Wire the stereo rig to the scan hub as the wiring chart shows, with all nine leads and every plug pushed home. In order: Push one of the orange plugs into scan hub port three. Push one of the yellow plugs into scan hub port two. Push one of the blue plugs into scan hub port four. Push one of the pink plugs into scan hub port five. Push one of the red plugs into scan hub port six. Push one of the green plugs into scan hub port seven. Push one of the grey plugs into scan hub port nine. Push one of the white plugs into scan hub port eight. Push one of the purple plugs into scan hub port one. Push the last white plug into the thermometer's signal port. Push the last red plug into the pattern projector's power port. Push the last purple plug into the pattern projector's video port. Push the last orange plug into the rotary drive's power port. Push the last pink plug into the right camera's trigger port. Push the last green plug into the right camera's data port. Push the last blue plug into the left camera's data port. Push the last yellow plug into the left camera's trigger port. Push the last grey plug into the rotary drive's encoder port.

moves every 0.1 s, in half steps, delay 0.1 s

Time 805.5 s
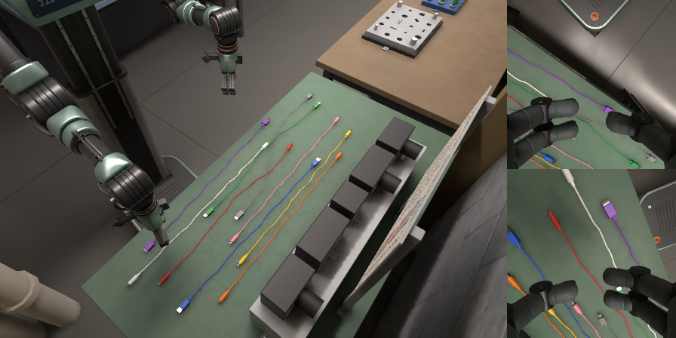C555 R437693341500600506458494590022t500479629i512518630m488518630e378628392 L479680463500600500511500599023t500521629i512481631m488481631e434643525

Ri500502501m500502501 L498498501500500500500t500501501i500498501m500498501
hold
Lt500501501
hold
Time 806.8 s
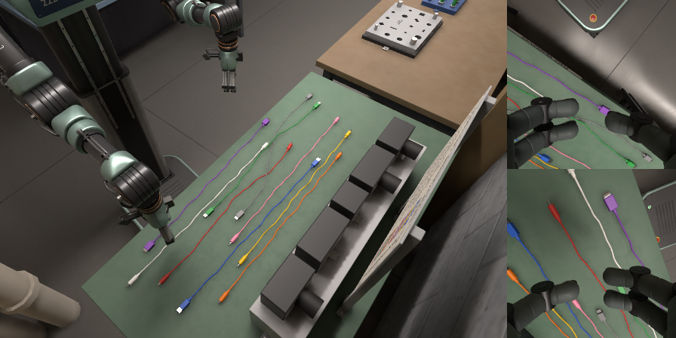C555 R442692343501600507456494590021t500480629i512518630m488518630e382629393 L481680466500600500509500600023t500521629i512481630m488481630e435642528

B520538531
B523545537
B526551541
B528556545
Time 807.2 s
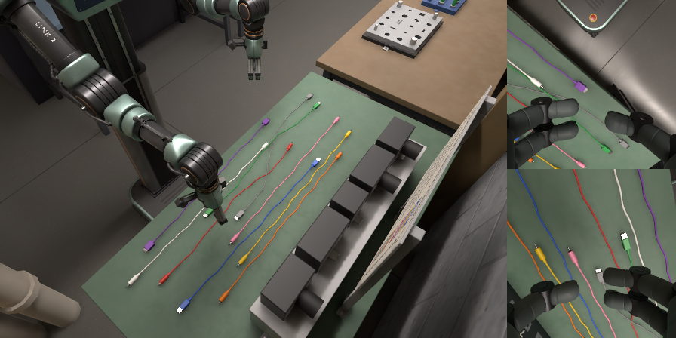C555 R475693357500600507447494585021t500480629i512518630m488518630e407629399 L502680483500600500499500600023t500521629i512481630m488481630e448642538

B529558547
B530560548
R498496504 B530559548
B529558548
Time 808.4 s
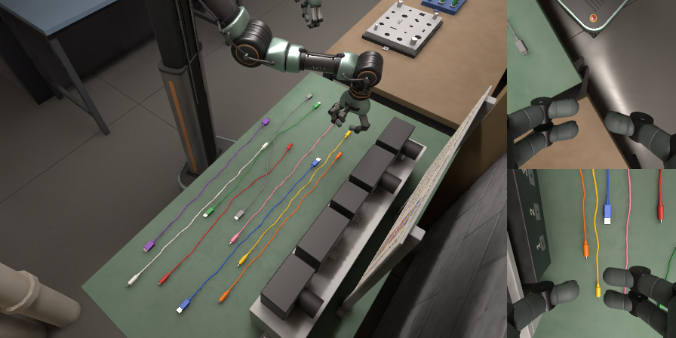C555 R572692429497600505421494562021t500480629i512518630m488518630e496629447 L554681557500600499465501594023t500521629i512481630m488481630e485642591

hold
hold
hold
hold
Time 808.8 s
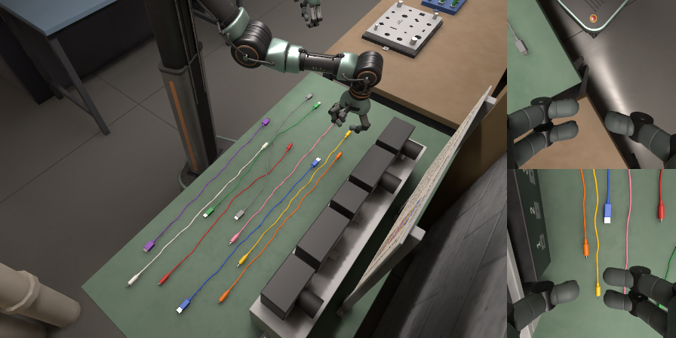C555 R572692428498600506421494561021t500480629i512518630m488518630e497629447 L553680556500600500465500594023t500521629i512481630m488481630e485643592

hold
hold
hold
hold
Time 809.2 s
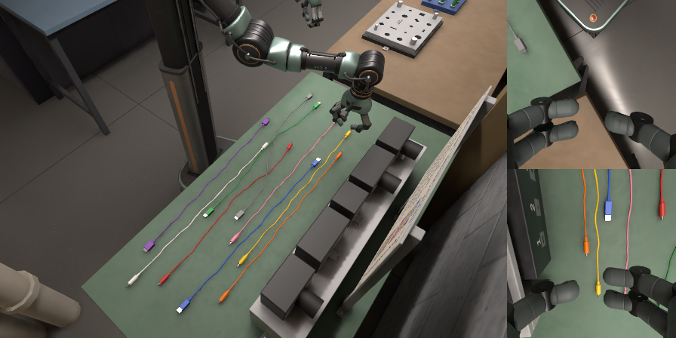C555 R573692429497600506421494561021t500480629i512518630m488518630e497629448 L554680557500600499465500594023t500521629i512481630m488481630e485643592

L496498498
R497508499e503506498 L497508499e503510498
R500522500e503520498 L498522501e503524498
R500534500e502534499 L498536501e502538499
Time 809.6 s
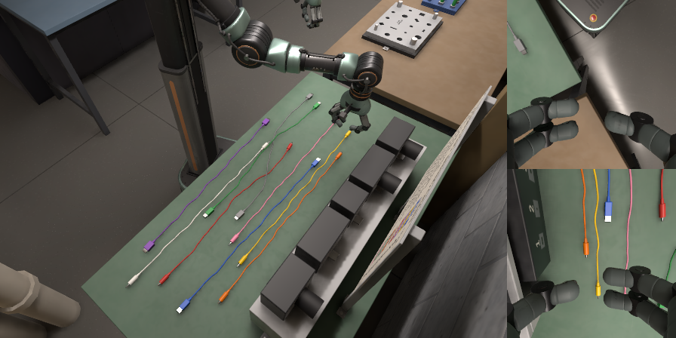C555 R572694429497600506421494561021t500480629i512518630m488518630e497629448 L554682556500600500465500594023t500521629i512481630m488481630e485643592

R498542501e502540499 L500544500e501542497
R497550499e502540499 L499550498e498542497
R497546499e502540499 L497544499e501542497
R497540499e502540499 L496540501e502542499
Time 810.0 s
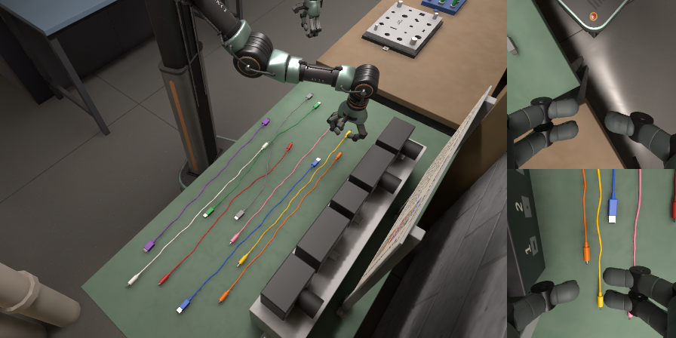C555 R572704429497600506421494561021t500480629i512518630m488518630e497638447 L554692556500600499465500594023t500521629i512481630m488481630e485652592

R498538501e502540499 L498538501e502542499
R498540501e502540499 L498540501e503542498
R498538501e502540499 L498540501e502542499
R497540499e502540499 L497540499e501542497
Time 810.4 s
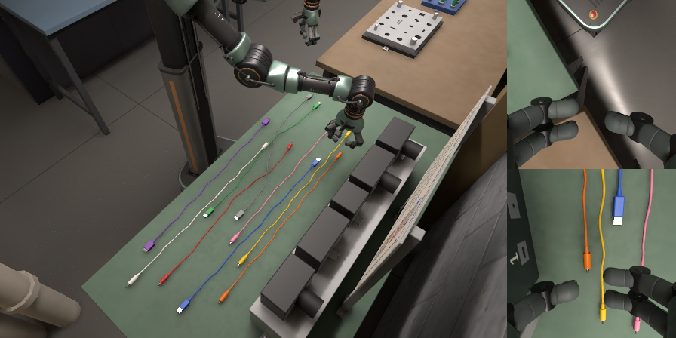C555 R572713429498600506421494561021t500480629i512518630m488518630e498647447 L554701556500600500465500594023t500521629i512481630m488481630e485661592

R497538499e502540499 L497538499e503542498
R497538499e502540499 L497538499e503542498
R497536499e502540499 L498536501e504542499
R497528499e500540500 L498528501e507542500
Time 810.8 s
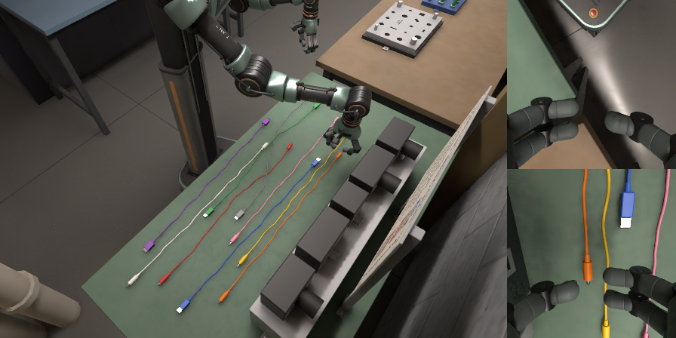C555 R572723429497600506421494561021t500480629i512518630m488518630e498656447 L554711556500600500465500594023t500521629i512481630m488481630e485670592

R498512501e500526500 L499514498e507526500
hold
L498498501
R497500499
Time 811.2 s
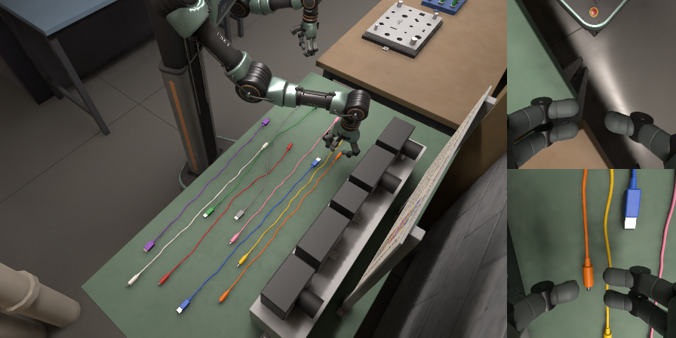C555 R572725429498600506421495561021t500480629i512518630m488518630e497662448 L554713556500600499465500594023t500521629i512481630m488481630e486676592

hold
hold
R500508500
R501520502500502500500 L497498499
R501536502499504498500
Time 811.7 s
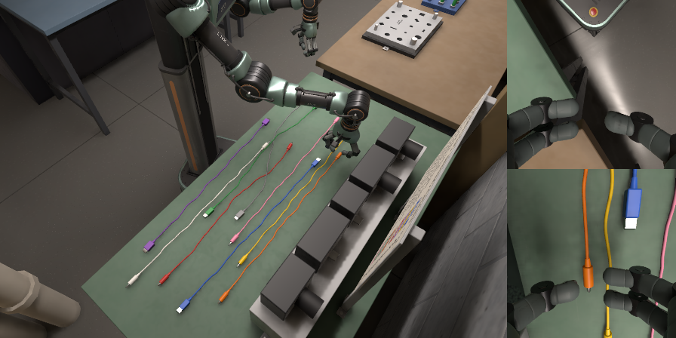C555 R573726429497600506421494561021t500480629i512518630m488518630e498662447 L554713557500600500465500594023t500521629i512481630m488481630e486676592

R503546501
R501540502
R500524500
R498512501
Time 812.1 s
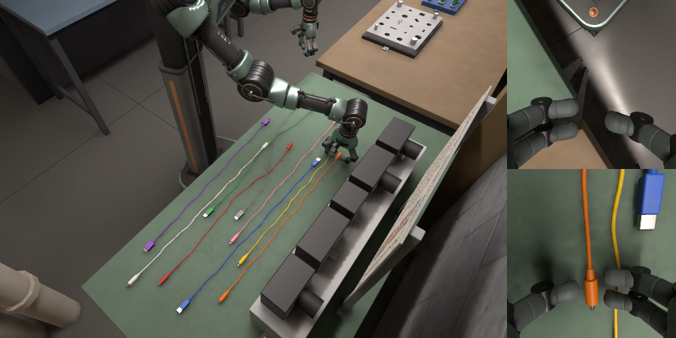C555 R573735429498600505422495563021t500480629i512518630m488518630e499660447 L554713556500600500465500594023t500521629i512481630m488481630e486676592

hold
hold
Rt500499501
Rt500504501i500496500m500496500
R496502501i500495500m500495500
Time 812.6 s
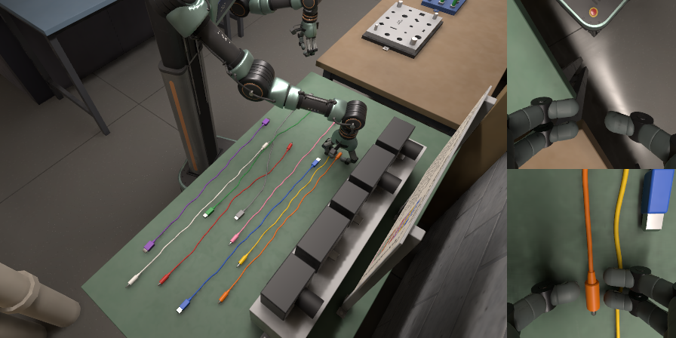C555 R574736429498600505422495563020t500481628i512518630m488518630e500660446 L554713556500600500465500594023t500521629i512481630m488481630e486676592

Rt500504501m500495500
Rt500503501i500495500m500495500
Ri500495500m500495500
R494504499t500500501m500498500
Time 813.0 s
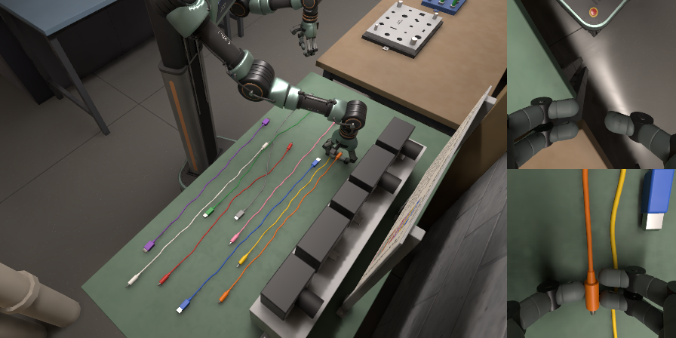C555 R574736429498600505422496563011t500486629i512514630m488514631e500660447 L554713556500600500465500594023t500521629i512481630m488481630e486676592

Rt500497500i500495500m500501500
Rt500501499i500498499m500497499
R494504499t500507496i500494497m500493497
Rt500513493i500491494m500489494
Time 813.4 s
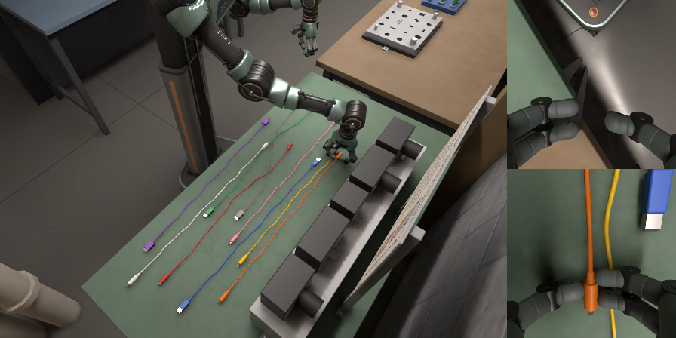C555 R574736429498600505422495563009t500485629i512510630m488512630e500660446 L554713557500600500465500594023t500521629i512481630m488481630e486676592

Rt500514492i500489494m500488494
Rm500488494
hold
Rt500513493
hold
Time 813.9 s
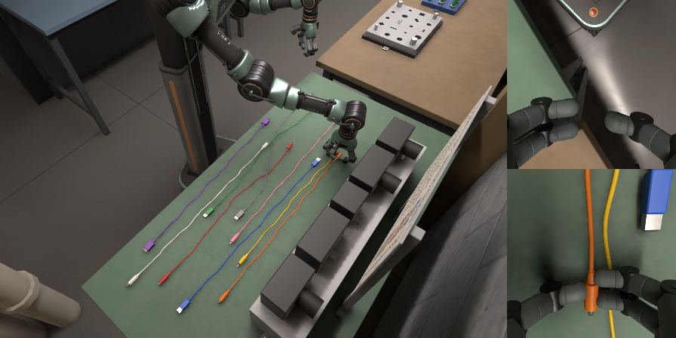C555 R573736429498600505422495563005t500488628i512509629m488510630e499660447 L554713557500600500465500594023t500521629i512481630m488481630e486676592

R497500499500502500500
R496490501500506500500
R494476499500514500500
R494458499500530500500
R493444493501548497500
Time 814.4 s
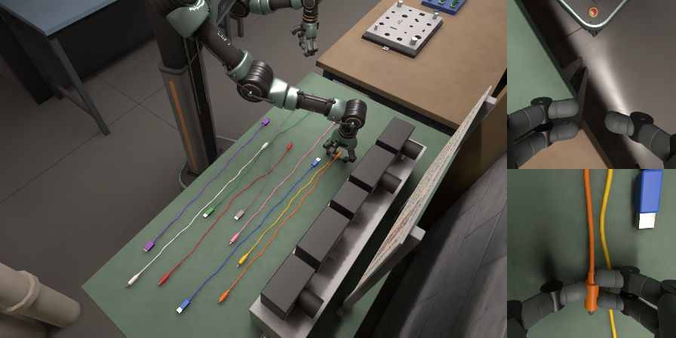C555 R573734429498600506426495567005t500488628i512510630m488511630e498661447 L554713556500600500465500594023t500521629i512481630m488481630e486676592

R482440483501560497500
R470446470501564497500
R462464458501564497500
R454480449500566500500
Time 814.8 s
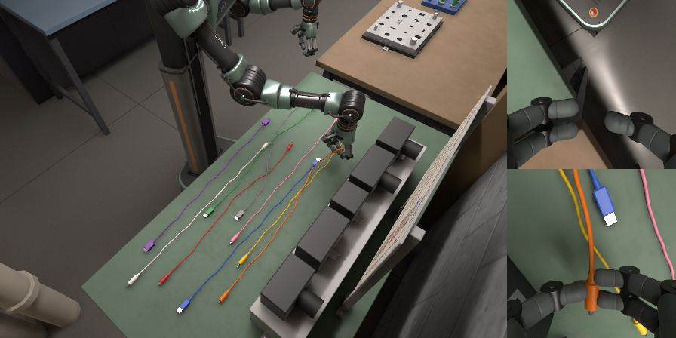C555 R570722425503600505460496591005t500488628i512510630m488511630e492666447 L554713557500600500465500594023t500521629i512481630m488481630e486676592

R452492446500566500500
R452498446499564498500
R455506443498566497500
R464512442498564497500
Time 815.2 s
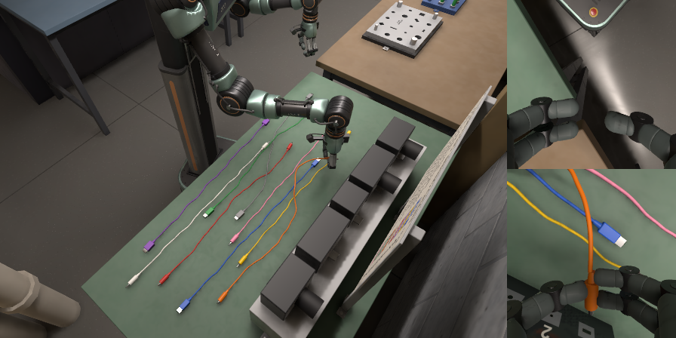C555 R560720414506600503509497600005t500488628i512510630m488511630e482670440 L554713556500600500465500594023t500521629i512481630m488481630e486676592

R481524443499560498500
R501536447499554498500
R513536462500534500500
R516524480500516500500t500513492i500488494m500487493
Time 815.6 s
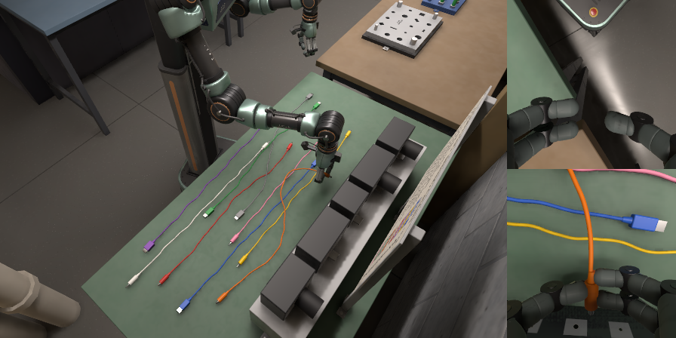C555 R556725401508600498552497586005t500488628i512510630m488511630e478670433 L554713556500600500465500594023t500521629i512481630m488481630e486676592

R507510493
hold
R498498501
hold
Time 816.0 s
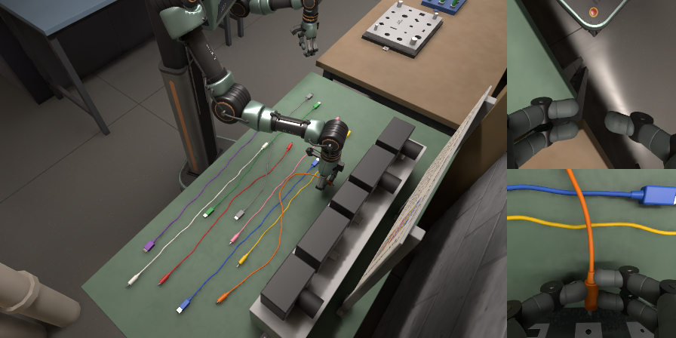C555 R558729398508600498558497582005t500488628i512509630m488511631e480668432 L554713556500600500465500594023t500521629i512481630m488481630e486676592

hold
hold
hold
R499498503
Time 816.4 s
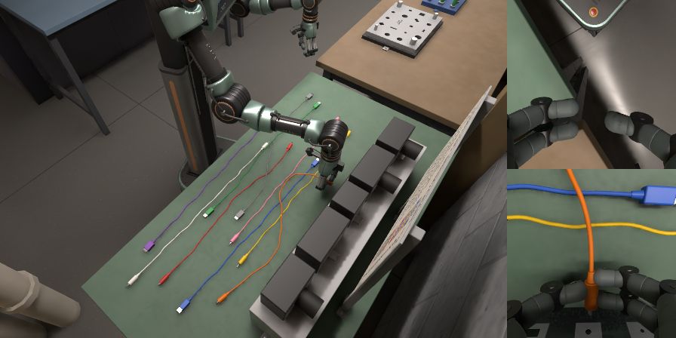C555 R558729398508600498558497582005t500488628i512509630m488511631e481668432 L554713556500600500465500594023t500521629i512481630m488481630e486676592

hold
hold
hold
R504498495
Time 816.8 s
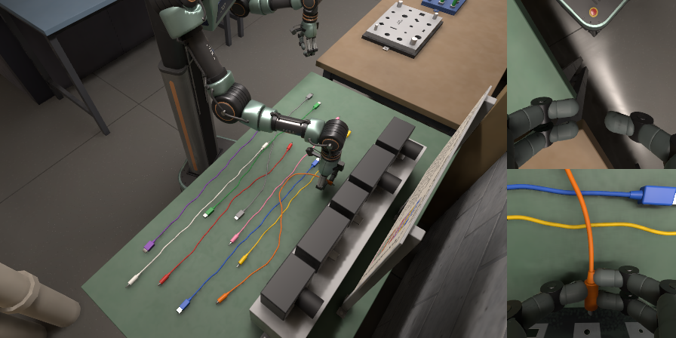C555 R558729399508600498558497582005t500488628i512509630m488511631e481668432 L554713556500600500465500594023t500521629i512481630m488481630e486676592

R509498489501502502500
R510498486502502503500
R510498486502502503500
R511496488
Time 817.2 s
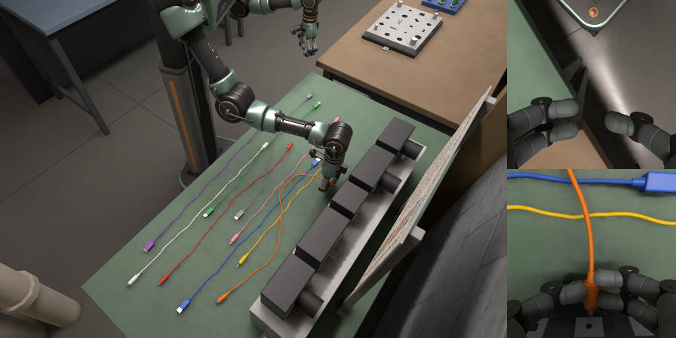C555 R560729396506600499558498581005t500488628i512509630m488511631e484666430 L554713556500600500465500594023t500521629i512481630m488481630e486676592

R512496489
R511498491
R509498492
R511496491
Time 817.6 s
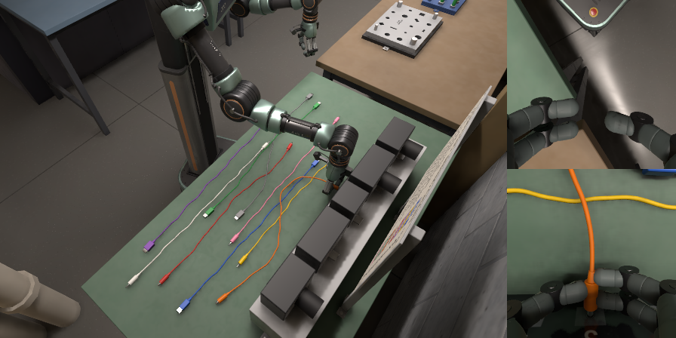C555 R563729394505600499559498581004t500488628i512510630m488510630e488663428 L554713556500600500465500594023t500521629i512481630m488481630e486676592

R512494489
R516494487
R516494484
R519492482
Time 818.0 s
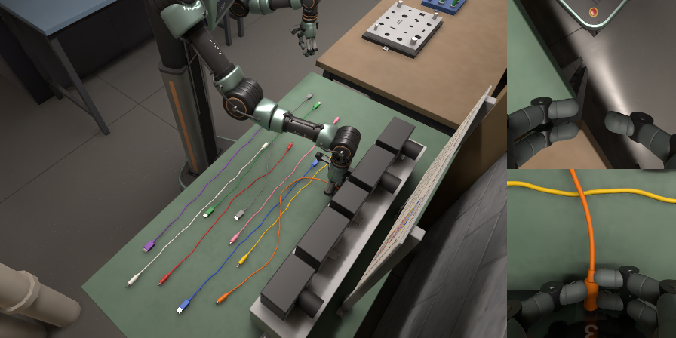C555 R564729393505600499559498581004t500488628i512510631m488510630e490661428 L553713557500600499465500594023t500521629i512481630m488481630e486676592

R523490480
R521492484
hold
R516494487
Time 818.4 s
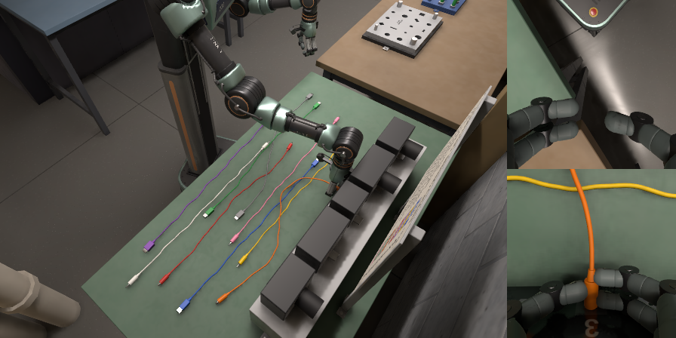C555 R565729392504600500559498581005t500488628i512510630m488510631e492659427 L553713557500600499465501594023t500521629i512481630m488481630e486676592

R509496492
R505498497
R502500499
hold
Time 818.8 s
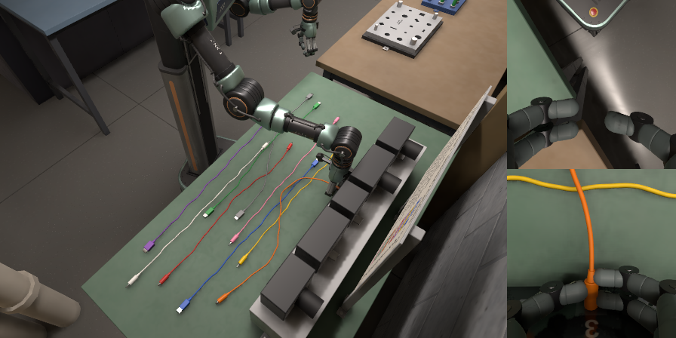C555 R565729392505600499559498581005t500488628i512509630m488510631e491661427 L554713556500600500465500594023t500521629i512481630m488481630e486676592

hold
R502498499m500487493
Rt500509494i500493495m500491495
Rt500500498i500501498m500500498
R500494500t500494501i500507500m500506500
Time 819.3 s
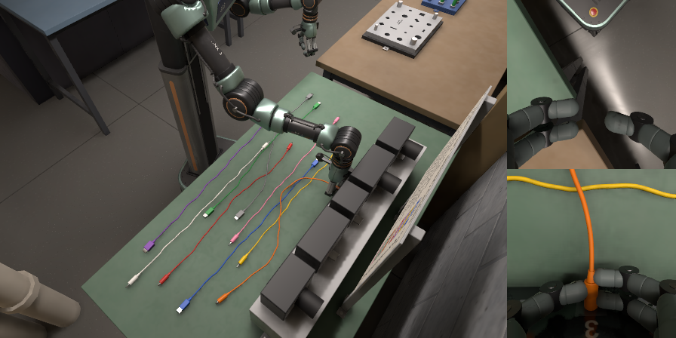C555 R565729392506600499559498581005t500488628i512510630m488510631e490661427 L554713556500600500465500594023t500521629i512481630m488481630e486676592

R493484504500502500500t500493502i500508501m500507500
R483474511500504500500t500494502i500508501m500507501
R458466528500514500500t500497501i500503501m500503501
R436460541500526500500i500501500m500501500
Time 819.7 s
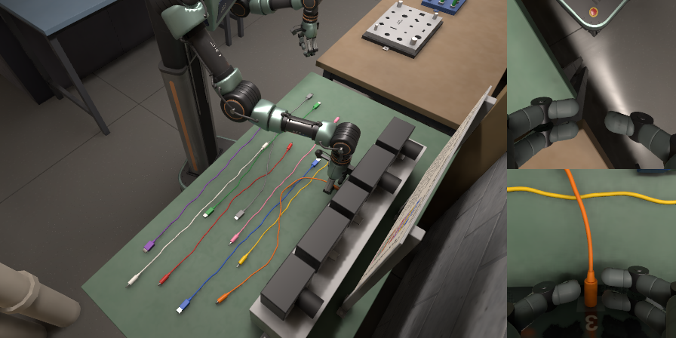C555 R563725394506600499561498579020t500481630i512518631m488518631e488663428 L554713556500600500465500594023t500521629i512481630m488481630e486676592

R415470513501542502500t500501500
R406484467503554501500
R406494435503562501500
R416498421503564501500
